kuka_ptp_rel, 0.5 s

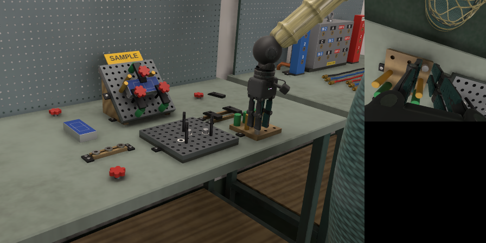R joints 143 16 39 123 -51 -46 57, 572 -24 59, 2 0 -100, -17 98 0, 26. Torso joints 486. Base. Camera -300 753 489, 81 -46 -36, -48 -88 3

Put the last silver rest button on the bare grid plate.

PTP_REL {A1 -0.72, A2 -0.89, A3 -0.85, A4 0.22, A5 -0.76, A6 1.62, A7 0.55}
